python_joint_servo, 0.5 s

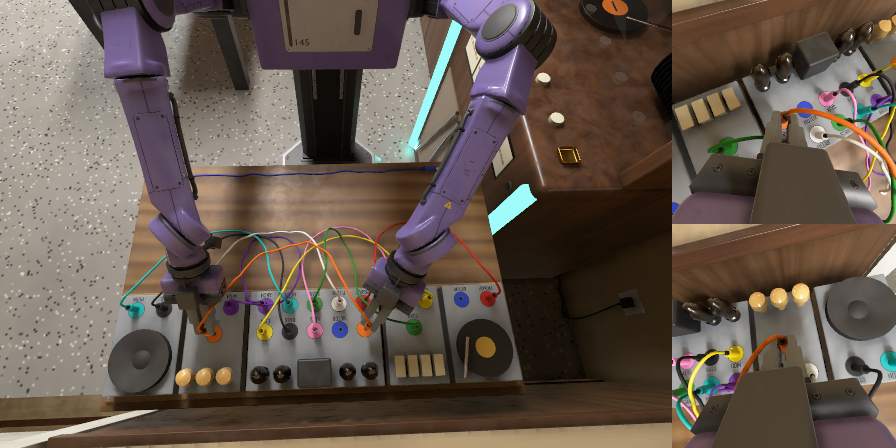R joints 128 7 7 78 -33 -13 31, 724 -247 113, 64 1 -77, 1 -100 0, 11. L joints 115 11 35 67 -28 -25 -3, 723 71 114, 53 -37 -77, -57 -82 0, 11. Torso joints 697. Base. Camera 798 -12 802, -37 2 -93, 3 100 2
right.servo_j([2.227, 0.124, 0.129, 1.369, -0.570, -0.228, 0.538])
right.gripper.move(0.011)
left.servo_j([2.011, 0.191, 0.615, 1.169, -0.492, -0.445, -0.059])
left.gripper.move(0.011)
torso.move(0.697)
base.move(0.000, 0.000, 0.000)

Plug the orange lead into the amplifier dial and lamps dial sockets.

right.servo_j([2.146, 0.096, 0.098, 1.341, -0.579, -0.154, 0.538])
right.gripper.move(0.000)
left.servo_j([1.930, 0.178, 0.609, 1.132, -0.509, -0.391, -0.093])
left.gripper.move(0.000)
